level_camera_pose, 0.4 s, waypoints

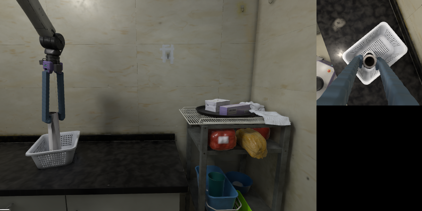R -591 227 944, -13 99 6, 44 1 90, 49. Camera 489, 0 17 99, 100 1 0
R352557486487599506544501590049

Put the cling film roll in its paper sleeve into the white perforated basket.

R352555486
